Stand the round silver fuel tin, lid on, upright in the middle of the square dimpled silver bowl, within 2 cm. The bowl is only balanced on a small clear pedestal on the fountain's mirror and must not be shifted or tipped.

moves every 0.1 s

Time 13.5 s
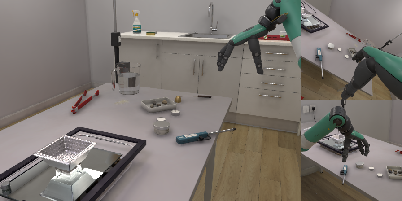C520 R581553499500600500408500540119t521486652i530630654m506630655

hold
Ri499500500m500498500
Ri497500500m500476498
Ri494500500m501446482
Ri493500499m502434454
Rm502453449
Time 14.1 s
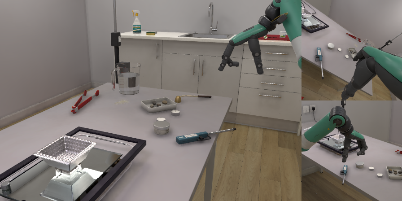C520 R581553499500600500408500540089t521486652i523627654m507564622

Rm502481464
Rm501495486
Rm500498492
Ri499499500m500500494
R497501499t500506501i499494500
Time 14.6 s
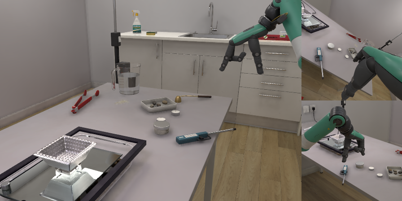C520 R581553499500600500408500540081t521487652i521623655m508554593

R491502497t500511501i500489500
R481505494t500513501i500492499
R470508491t500513500
R461511488t500508500i500503499
R455512486t500511501i501491501m500500499
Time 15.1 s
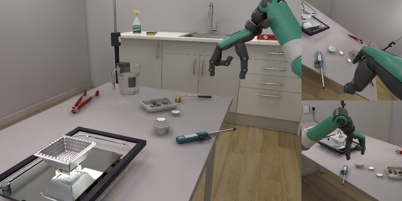C520 R568557495500600500408500540059t522504653i521613655m508555593

R452514485t500502500i500496500m500499500
R452515486t500502500i500496500
R453515486t500509500i500493500m500500499
R453516485t501523498i502479499m500500496
R453518485t500503500i500497500m500501500
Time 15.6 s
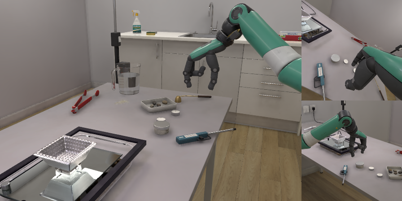C520 R539566487501600500408501540032t522522653i523594655m508554590

R454518486t500490500i499509500m500500502
R454520486
R455522487
R457524487
R460527488
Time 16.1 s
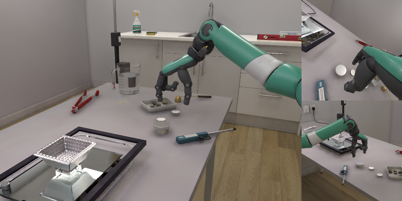C520 R515578479501600500408501540052t522508653i521607655m508554593

R468527490
R479526494
R489520497
R496512499
R499505500
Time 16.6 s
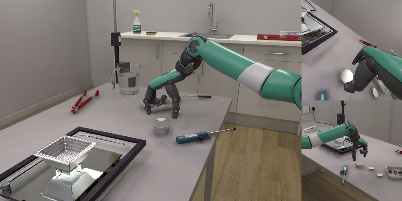C520 R506589477500600500408500540053t522508653i521607655m508554593

hold
hold
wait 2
R501504500
R502509500
R501514500
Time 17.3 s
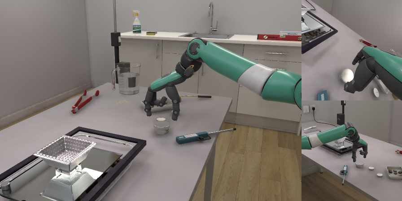C520 R507591477500600500408500540053t522508653i521607655m508554593

R500517500
R500516500
R501512500
R501508500
R500505500
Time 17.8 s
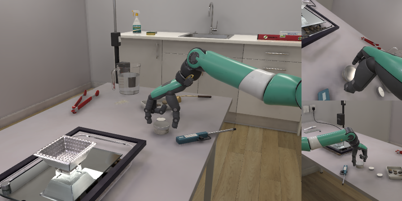C520 R507598477500600500408500540053t522508653i521607655m508554593

R500502500
hold
hold
Rt500505500i500497500
R500500500t500511500i500491500
Rt500512500i500490500
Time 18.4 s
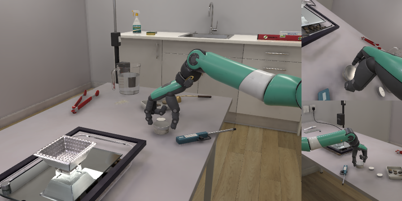C520 R507599477500600500408500540042t522515654i521601655m508554593

Rt500511500i500490500
Rt500501500i500499500
Rt500504499i501495499m500500498
Rt500508499i501491499m500499496
Rt500510499i501489499
Rt500513499i501488499m500500496
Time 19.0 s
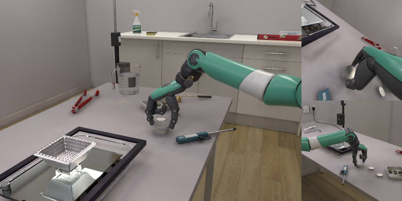C520 R507599477500600500408500540035t521519653i521596655m508554589

Ri501488499m500500496
Rt501513498m500500496
Rm500500496
hold
Ri502487498m500500496
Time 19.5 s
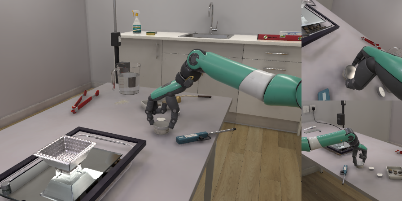C520 R507599477500600500408500540034t522520653i521597655m508554583

R500497500
R500492500t501512499m500501497
R498483498
R496474496
R492466491500497500500m500501499
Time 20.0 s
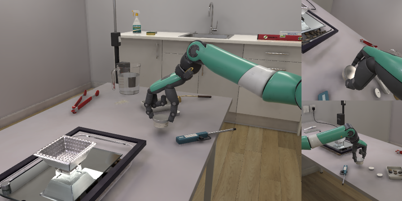C520 R506592476500600500408500540035t522519653i522596655m508555580

R487461484500494500500
R481460476499491500500
R476464471499489499500
R472469466499488499500
R470473463499487500500
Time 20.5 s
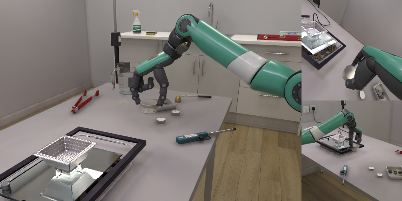C520 R493571460500600500402500521036t522519653i522596655m508556579

R469477462500487500500
R469481462500487500500
R468485461499487501500
R468487460499487501500
R467489459499488500500
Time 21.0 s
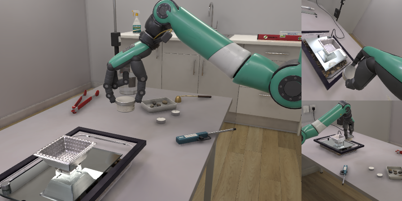C520 R477562441500600501400500498036t522519653i522596655m508556579

R467491459499488500500
R467494459499487500500
R467495459499487501500
R467498459499488501500
R467501459500488501500
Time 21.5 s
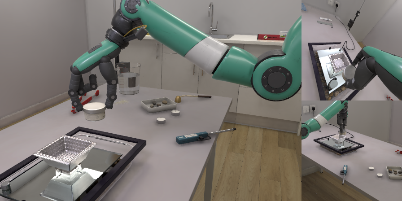C520 R457559416501600500404501472036t522519653i522596655m508556579

R468506460500490501500
R470509462499493501500
R476513470499496501500
R484517480
R492515490
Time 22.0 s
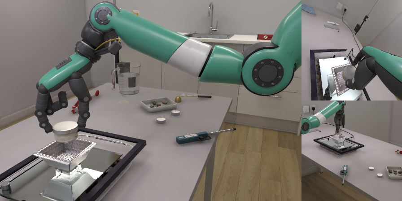C520 R444566399500600500407500463036t522519653i522596655m508556579

R497509498
hold
R501501500500500500500
hold
R500500500
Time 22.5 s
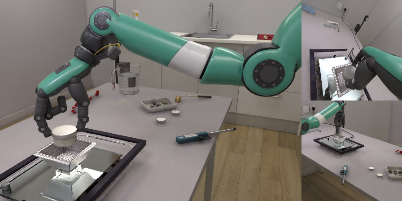C520 R443568399500600500407500463036t522519653i522596655m508556579

hold
hold
R500505501
R500511501
R500517500
R500519500
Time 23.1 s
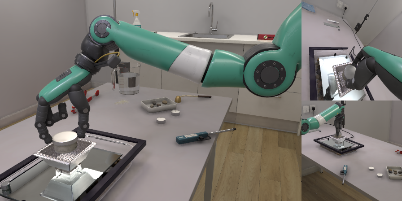C520 R443572399500600500407500463036t522519653i522596655m508556579

R500517500
R500513500
R500509500
R500506500
R500504500
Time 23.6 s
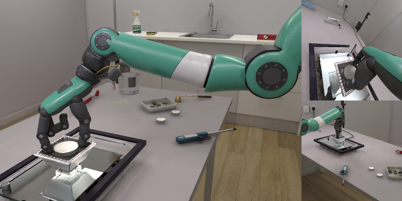C520 R443579399500600500407500463036t522519653i522596655m508556579

R500503500
hold
R500500500
hold
R500500500
Rt501510499i500491499
Rt500503500i500497500
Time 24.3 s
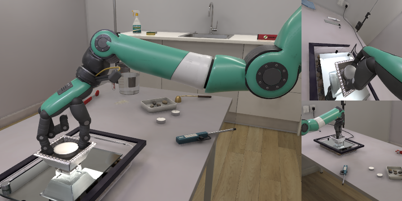C520 R443580399500600500407500463036t522519653i521596654m508556579

Rt500499500i500501500
Rt500499500
Rt500498500i501502500
hold
Ri500501500
R500497500m500500501
R500494500m500499507
R500489500m500500507
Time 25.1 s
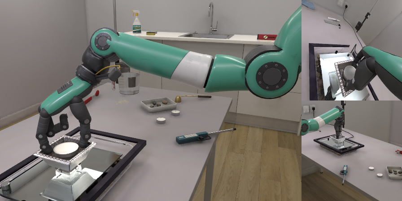C520 R443579399500600500407500463040t522517653i522599655m508556580

R500483500m500500507
R500476500m500500507
R500471500m500499506
R500468500m500499504
R500468500
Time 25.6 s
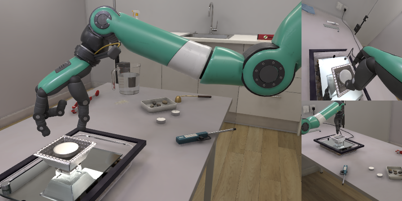C520 R443565399500600500407500463039t522516653i522599655m508554592

R500475500m500500501
R499485500
R499493500
R500498500
hold
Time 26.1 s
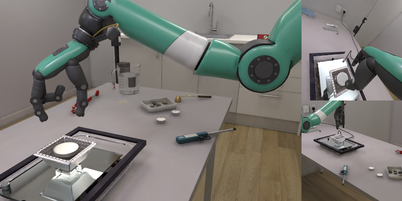C520 R443558399500600500407500463039t522516653i522599655m508554593

hold
hold
hold
hold
hold
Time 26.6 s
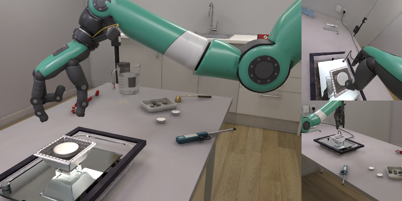C520 R443558399500600500407500463039t522516653i522599655m508554593

hold
hold
hold
hold
hold
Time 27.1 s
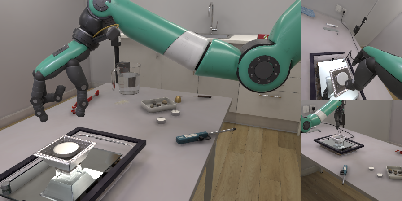C520 R443558399500600500407500463039t522516653i522599655m508554593

done
